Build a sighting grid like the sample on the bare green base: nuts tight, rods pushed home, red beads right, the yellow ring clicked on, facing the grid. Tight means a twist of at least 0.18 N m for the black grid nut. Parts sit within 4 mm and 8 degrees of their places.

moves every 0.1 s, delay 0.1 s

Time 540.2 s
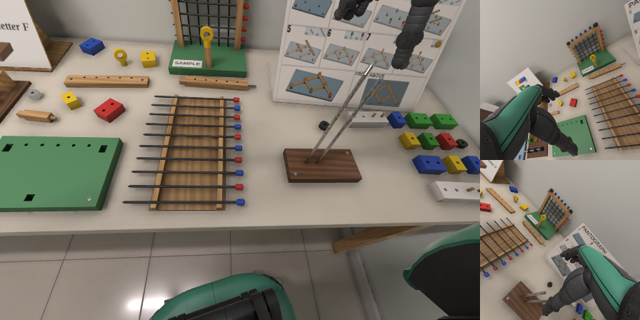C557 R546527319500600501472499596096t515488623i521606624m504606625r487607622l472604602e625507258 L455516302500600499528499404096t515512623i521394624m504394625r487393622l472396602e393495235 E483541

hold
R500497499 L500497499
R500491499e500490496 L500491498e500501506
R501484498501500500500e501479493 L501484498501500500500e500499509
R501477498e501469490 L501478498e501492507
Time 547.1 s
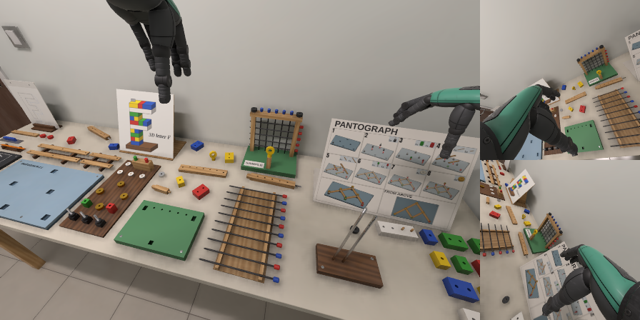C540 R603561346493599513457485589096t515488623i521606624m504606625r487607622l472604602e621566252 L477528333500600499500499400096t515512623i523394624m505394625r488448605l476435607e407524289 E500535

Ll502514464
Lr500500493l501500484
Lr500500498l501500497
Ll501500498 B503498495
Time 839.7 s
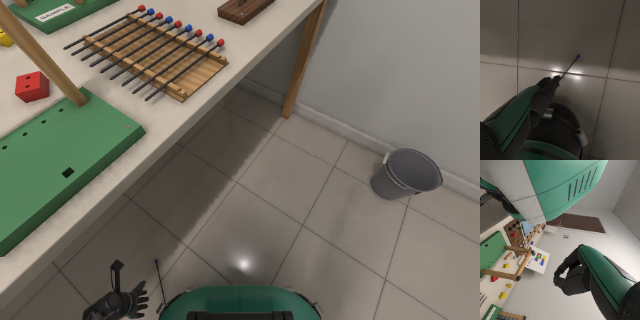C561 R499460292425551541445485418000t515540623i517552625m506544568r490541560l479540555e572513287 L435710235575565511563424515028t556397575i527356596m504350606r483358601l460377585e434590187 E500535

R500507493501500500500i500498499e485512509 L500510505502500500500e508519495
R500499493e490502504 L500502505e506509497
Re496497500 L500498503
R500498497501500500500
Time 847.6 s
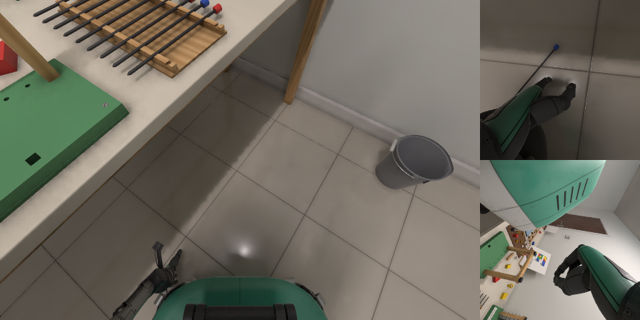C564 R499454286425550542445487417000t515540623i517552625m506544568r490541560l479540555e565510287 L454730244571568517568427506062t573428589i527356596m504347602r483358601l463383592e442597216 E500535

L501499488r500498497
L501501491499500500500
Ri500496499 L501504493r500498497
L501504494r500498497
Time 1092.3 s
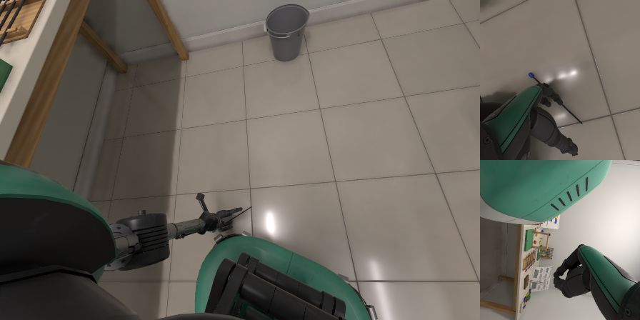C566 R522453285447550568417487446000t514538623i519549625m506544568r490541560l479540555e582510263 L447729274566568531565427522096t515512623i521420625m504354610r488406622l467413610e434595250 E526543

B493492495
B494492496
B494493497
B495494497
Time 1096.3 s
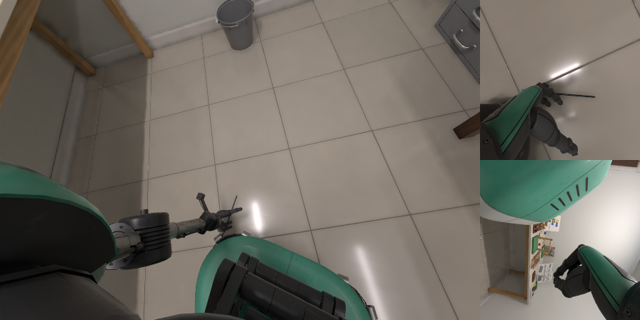C566 R523453285447550568417487446000t514538623i518549625m506544568r490541560l479540555e579510264 L447729274566569530566428522096t515512623i521420625m502355610r488406622l467413610e432596252 E526543

Lm501500501 B496462496
Lm505497498 B498477498
Lm506496498
hold
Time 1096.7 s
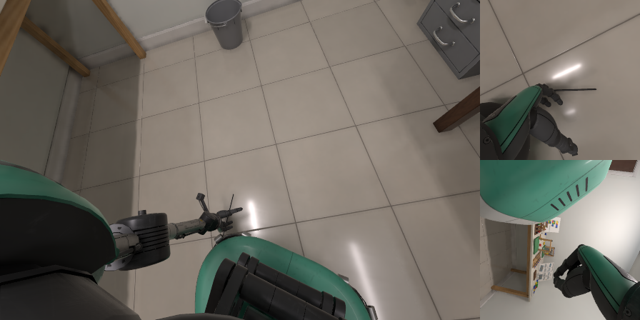C566 R523453285447550568417486446000t514538623i518549625m506544568r490541560l479540555e581510262 L446729275566569531566428522096t515512623i521420625m502356611r488406622l467413610e433595250 E526543

hold
Lm501500500
Lm501500499
hold
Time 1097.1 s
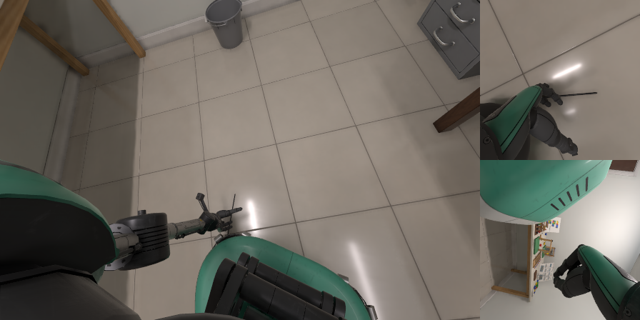C566 R522453285447550568417487446000t514538623i518549625m506544568r490541560l479540555e582510262 L447729274566569531565428522096t515512623i521420625m504355610r488406622l467413610e434595250 E526543

hold
hold
hold
hold
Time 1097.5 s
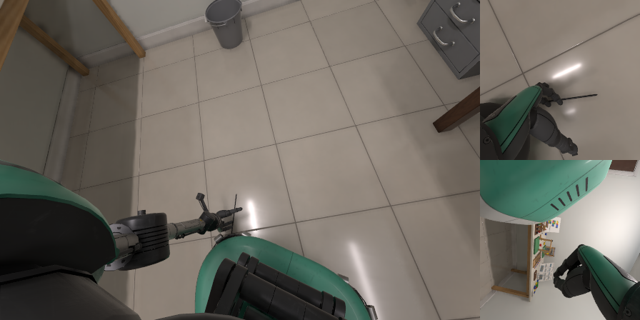C566 R522453285447550568417487446000t514538623i518549625m506544568r490541560l479540555e582510262 L447729274566569531565427522096t515512623i521420625m505355609r488406622l467413610e434595250 E526543

hold
hold
hold
hold
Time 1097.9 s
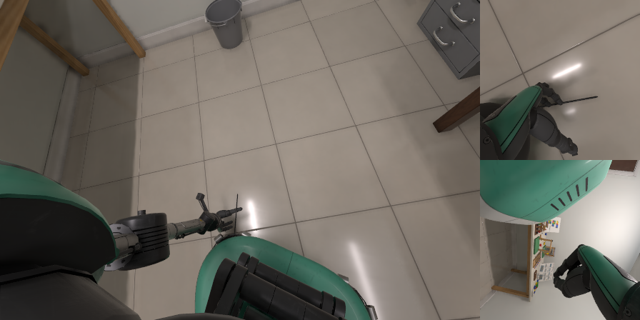C566 R522453285447550568417487446000t514538623i518549625m506544568r490541560l479540555e582510262 L447729274566569531565427522096t515512623i521420625m505355609r488406622l467413610e434595250 E526543

hold
hold
hold
hold
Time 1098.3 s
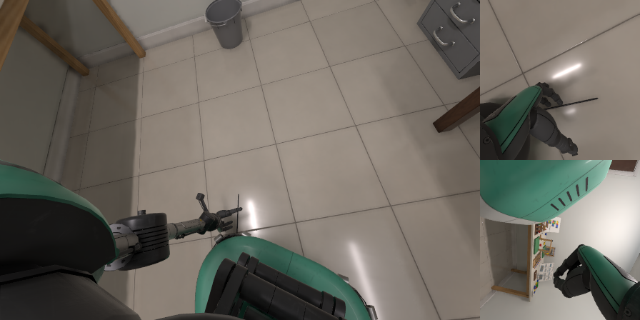C566 R522453285447550568417487446000t514538623i518549625m506544568r490541560l479540555e582510262 L447729274566569531565427522096t515512623i521420625m505355609r488406622l467413610e434595250 E526543

hold
hold
hold
hold
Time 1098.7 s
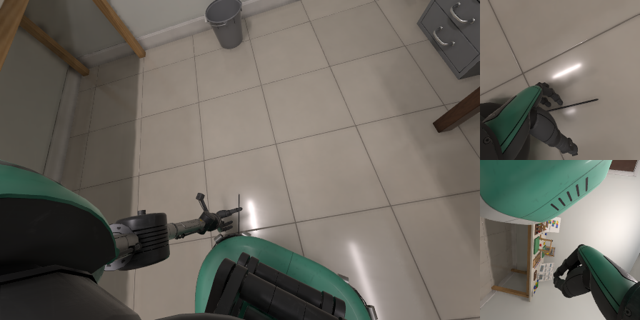C566 R522453285447550568417487446000t514538623i518549625m506544568r490541560l479540555e582510262 L447729274566569531565427522096t515512623i521420625m505355609r488406622l467413610e434595250 E526543

hold
hold
hold
hold
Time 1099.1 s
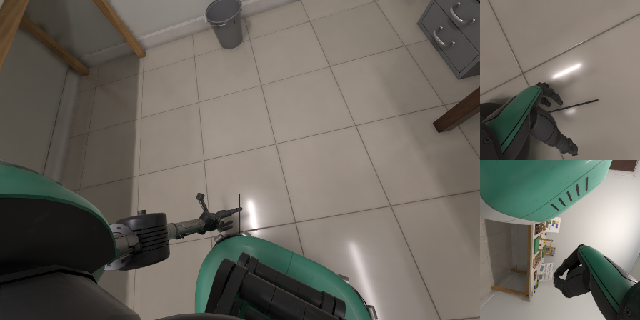C566 R522453285447550568417487446000t514538623i518549625m506544568r490541560l479540555e582510262 L447729274566569531565427522096t515512623i521420625m505355609r488406622l467413610e434595250 E526543

hold
hold
hold
hold
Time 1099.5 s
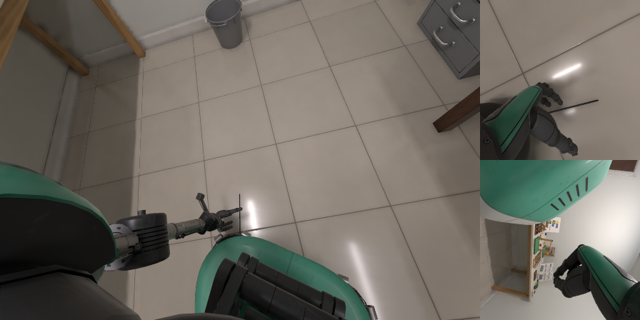C566 R522453285447550568417487446000t514538623i518549625m506544568r490541560l479540555e582510262 L447729274566569531565427522096t515512623i521420625m505355609r488406622l467413610e434595250 E526543

B496495499
B489485497
Ri500502500 B480473494
Lm493498499 B473464492
Lm488500500 B468459491
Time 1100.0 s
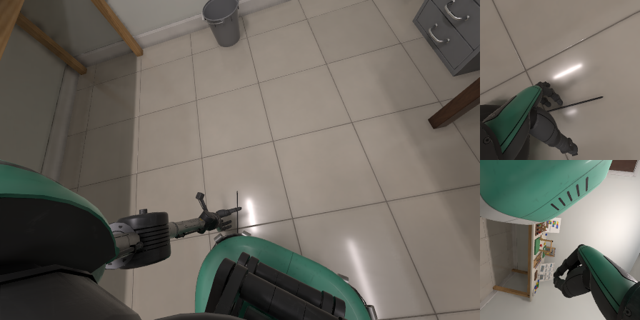C566 R522454285447551568417487446000t514538623i518549625m506544568r490541560l479540555e582510261 L446729274565569530566428522096t515512623i521420625m509354609r488406622l467413610e435595250 E526543

Lm489501501 B468458491
Lm498501501 B471462491
Lm505500501 B478471493
Lm507500500 B487482496
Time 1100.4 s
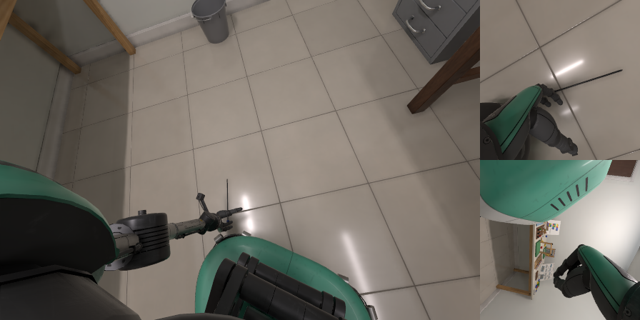C566 R523453285447550568417487446000t514538623i519549625m506544568r490541560l479540555e582510262 L447729275566569531565427522096t515512623i521420625m497355609r488406622l467413610e434596250 E526543

hold
hold
Lm501500500
hold
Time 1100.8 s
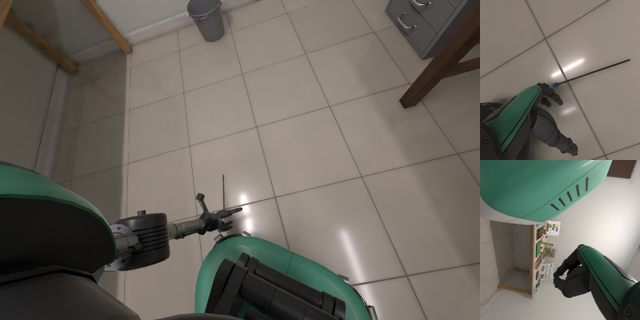C566 R523453285447550568417487446000t514538623i519549625m506544568r490541560l479540555e582510262 L447729274566569531565427522096t515512623i521420625m504355610r488406622l467413610e434595250 E526543

hold
hold
hold
hold
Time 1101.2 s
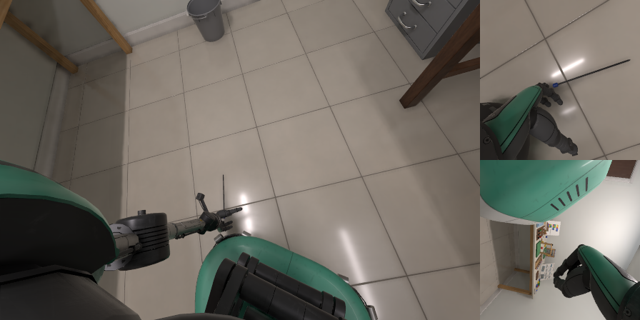C566 R522453285447550568417487446000t514538623i519549625m506544568r490541560l479540555e582510262 L447729275566569531565427522096t515512623i521420625m504355610r488406622l467413610e434595250 E526543

hold
L501500500
L503500500
hold
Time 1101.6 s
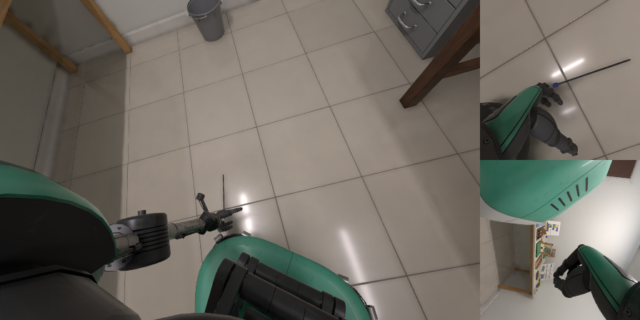C566 R522453285447550568417487446000t514538623i519549625m506544568r490541560l479540555e582510262 L447729274566569531565427522096t515512623i521420625m504355610r488406622l467413610e434595250 E526543

hold
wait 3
B502501500
B503501500
B505501500
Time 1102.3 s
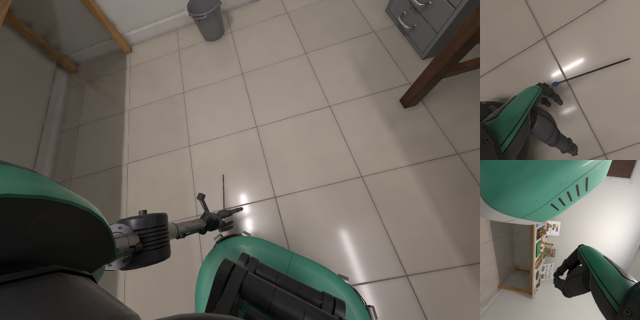C566 R522453285447550568417487446000t514538623i519549625m506544568r490541560l479540555e582510262 L448729275566568531565427522096t515512623i521420625m504355610r488406622l467413610e435596250 E526543

B506502500
L500499500 B507502500
B507503500
B508503500
